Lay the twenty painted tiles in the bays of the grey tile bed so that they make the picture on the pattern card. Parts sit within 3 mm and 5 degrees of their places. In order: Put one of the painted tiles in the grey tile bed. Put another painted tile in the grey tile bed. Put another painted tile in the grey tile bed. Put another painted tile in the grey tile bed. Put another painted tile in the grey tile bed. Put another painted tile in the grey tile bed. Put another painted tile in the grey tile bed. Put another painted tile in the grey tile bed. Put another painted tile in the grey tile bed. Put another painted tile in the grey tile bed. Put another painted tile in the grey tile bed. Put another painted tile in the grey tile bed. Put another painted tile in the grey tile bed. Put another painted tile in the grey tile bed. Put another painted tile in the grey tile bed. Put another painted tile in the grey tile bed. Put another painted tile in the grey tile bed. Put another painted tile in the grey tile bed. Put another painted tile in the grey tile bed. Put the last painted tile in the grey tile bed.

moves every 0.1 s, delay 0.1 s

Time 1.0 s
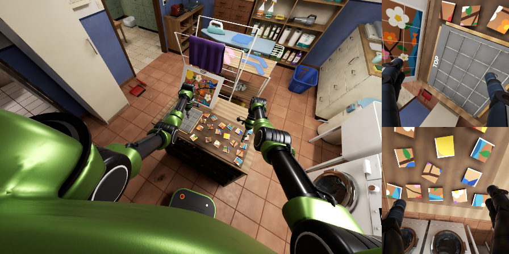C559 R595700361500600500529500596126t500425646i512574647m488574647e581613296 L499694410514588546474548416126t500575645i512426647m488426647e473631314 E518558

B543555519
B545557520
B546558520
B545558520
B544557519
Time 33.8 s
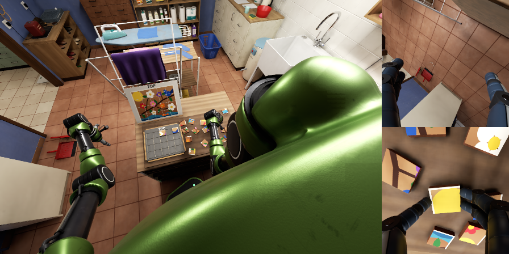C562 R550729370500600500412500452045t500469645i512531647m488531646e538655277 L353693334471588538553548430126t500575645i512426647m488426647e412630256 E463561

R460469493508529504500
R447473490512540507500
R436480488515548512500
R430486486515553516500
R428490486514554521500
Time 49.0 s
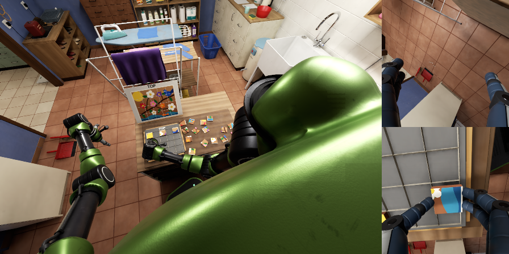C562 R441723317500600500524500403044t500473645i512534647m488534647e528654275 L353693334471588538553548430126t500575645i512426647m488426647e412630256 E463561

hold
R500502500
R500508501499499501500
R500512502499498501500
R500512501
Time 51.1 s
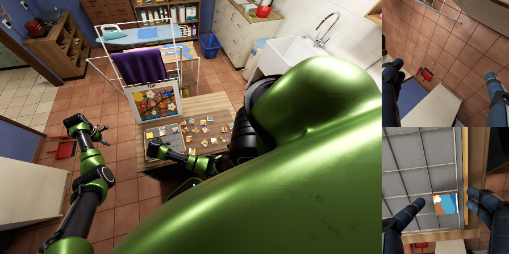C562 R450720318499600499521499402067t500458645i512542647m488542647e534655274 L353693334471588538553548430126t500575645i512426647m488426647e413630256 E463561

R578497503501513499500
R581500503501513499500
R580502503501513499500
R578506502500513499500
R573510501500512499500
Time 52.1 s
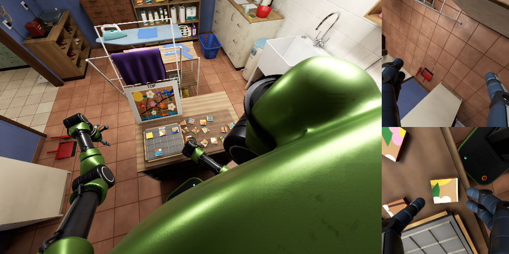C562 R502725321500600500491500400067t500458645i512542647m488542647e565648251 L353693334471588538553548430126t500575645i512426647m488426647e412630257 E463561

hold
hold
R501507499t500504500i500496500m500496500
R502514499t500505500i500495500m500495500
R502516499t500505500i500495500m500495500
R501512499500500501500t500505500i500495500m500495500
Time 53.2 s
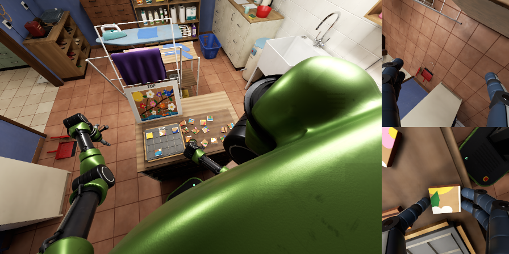C562 R503731321500600500490500400048t500468645i512533647m488532647e565648250 L353693334471588538553548430126t500575645i512426647m488426647e412630256 E463561

R501499499t500499500i500495500m500499500
R501492499t500501500i500499500
R499483500500502500500t500505499i500497499m500496499
R493474503499508500500t500510498i500496499m500494499
R485469507499517500500t500511497i500493498m500492498
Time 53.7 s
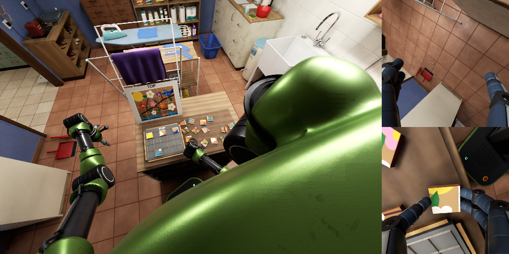C562 R503728321500600500489500401045t500469646i512531647m488531647e565648250 L353693334471588538553548430126t500575645i512426647m488426647e412630256 E463561

R473472512498530501500
R464479517497541501500t500509498
R456488521496549502500
R452494523496553503500
R451495522498555508500
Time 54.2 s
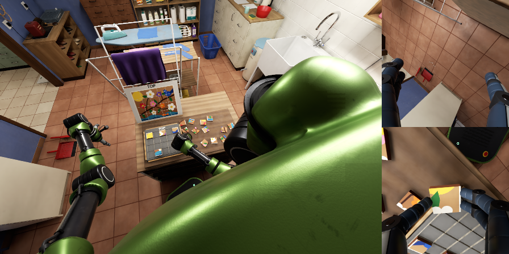C562 R491719327497600497444496417044t500470645i512531647m488531647e554653261 L353693334471588538553548430126t500575645i512426647m488426647e412629256 E463561

R452493522501556513500
R453492521503556518500
R454492522503556520500
R453493522501556520500
R452495523498555518500
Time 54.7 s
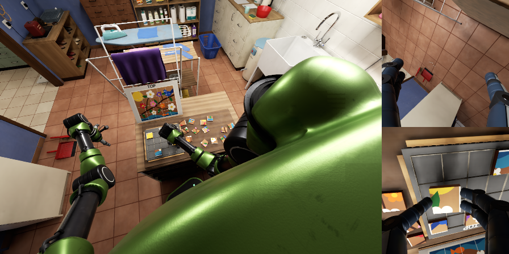C562 R470717336476597508404478481044t500470645i512531646m488531647e536655274 L353693334471588538553548430126t500575645i512426647m488426647e412630256 E463561

R451497523495555516500
R451498523493555514500
R451499522492555511500
R452501522490555508500
R452504522489553502500
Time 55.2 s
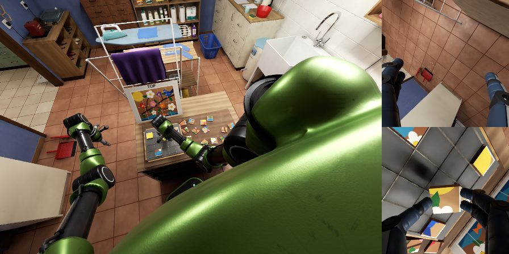C562 R449717345470592524425462554044t500470645i512531646m488531647e522652285 L353693334471588538553548430126t500575645i512426647m488426647e412630256 E463561

R454507521487551496500
R461510518487543492500
R470510514489534491500
R483507508493521493500
hold
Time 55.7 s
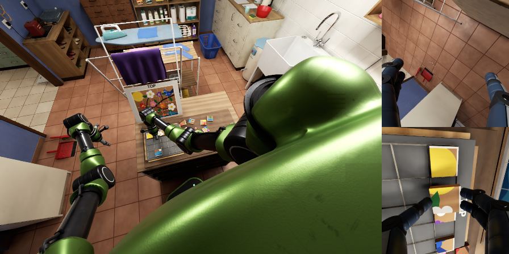C562 R433721353492597521472477593044t500470645i512531646m488531647e500640303 L353693334471588538553548430126t500575645i512426647m488426647e413630256 E463561

hold
hold
hold
R501499499
R500503499
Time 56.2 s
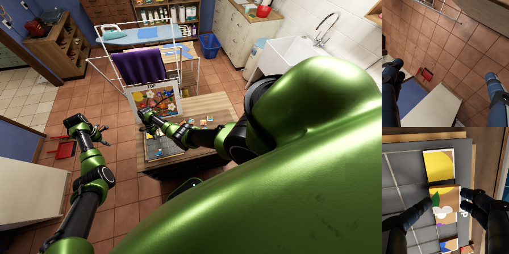C562 R432721353495598520476479595044t500470645i512531646m488531647e495636307 L353693334471588538553548430126t500575645i512426647m488426647e412630256 E463561

R500509499499499499500
R500512498
R500511498
R501507498
hold
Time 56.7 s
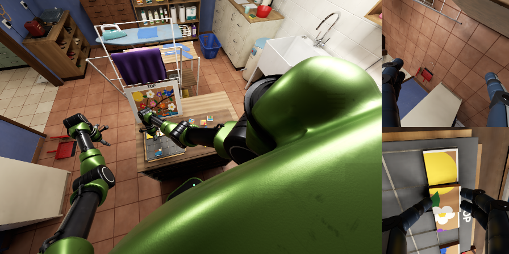C562 R432725353496598519475480595044t500470645i512531646m488531647e493634308 L353693334471588538553548430126t500575645i512426647m488426647e413630256 E463561

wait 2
Rt500506499i500494499m500494499
Rt500502500i500498500m500498500
Rt500499500i500501500m500501500
R501498499t500498500i500502500m500502500
R501492499t500496500i500503500m500503500
R501485499t500495500i500504500m500504500
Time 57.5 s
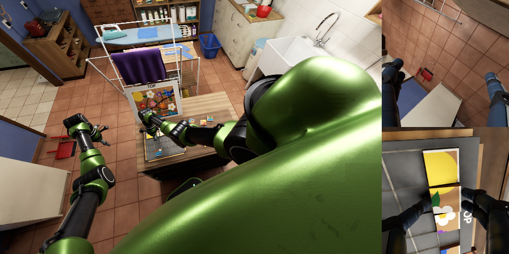C562 R432725353496598519475481595047t500469645i512533647m488533647e492633309 L353693334471588538553548430126t500575645i512426647m488426647e413630256 E463561

R501485499t500489500i500508500m500508500
hold
hold
hold
hold
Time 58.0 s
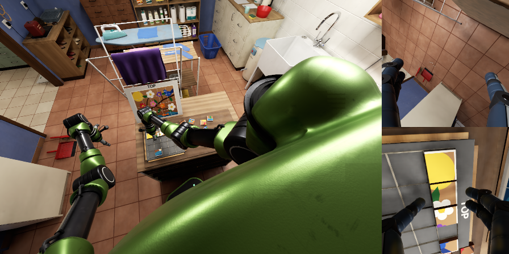C562 R432722353496598519475480595066t500458645i512541647m488541647e494635308 L353693334471588538553548430126t500575645i512426647m488426647e413630256 E463561

hold
R501497499 L501496499
R502490499e497489502 L501490499e498489502
R502482499e497480502 L501482499e498480502
R501476499e497472503 L501476499e498473502
R501478499e496473503 L502478499e498474502
R501485499e496481503 L502485499e498482502
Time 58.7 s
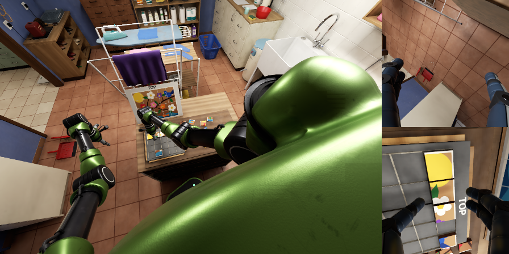C562 R432721353496598519475480595066t500458645i512541647m488541647e494635307 L353692334471588538553548430126t500575645i512426647m488426647e413630256 E463561

hold
hold
hold
hold
L501498499
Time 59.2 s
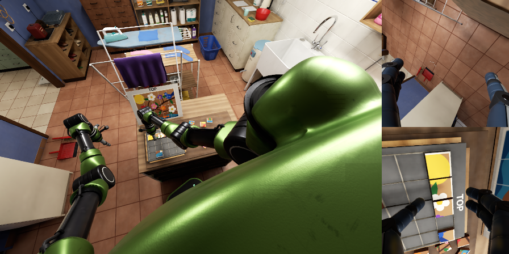C562 R432722353496598519475480595066t500458645i512541647m488541647e494635308 L353693334471588538553548430126t500575645i512426647m488426647e413630256 E463561

hold
R506499499500501500500
R516499501499505500500
R531501504499510500500
R548502507498517500500
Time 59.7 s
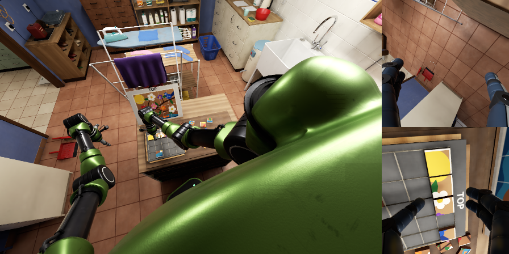C562 R434722353496598519478481596066t500458645i512541647m488541647e495636307 L353693334471588538553548430126t500575645i512426647m488426647e413630256 E463561

R563503508497522500500
R572504510496526500500
R577504510495528500500
R579505511495529500500
R579504510496529501500
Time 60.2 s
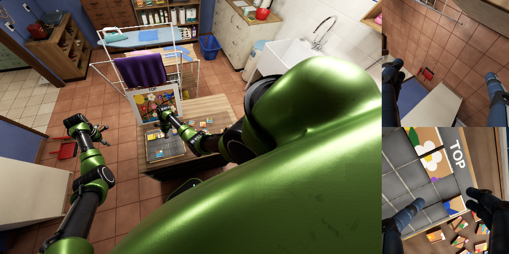C562 R460723357502599514510486598066t500458645i512541647m488541647e513646302 L353693334471588538553548430126t500575645i512426647m488426647e412630256 E463561

R579505510496529501500
R579504510496528501500
R579505511496528502500
R579505511497528502500
R580506510497529502500
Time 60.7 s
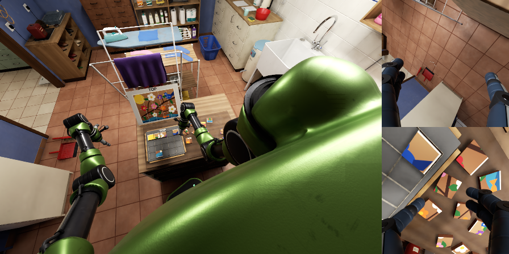C562 R492725362503600506549493587066t500458645i512541647m488541647e529651295 L353693334471588538553548430126t500575645i512426647m488426647e412630256 E463561

R578506510497529502500
R576509510497528502500
R569512509498525502500
R558517507498520502500
R542518505499515501500
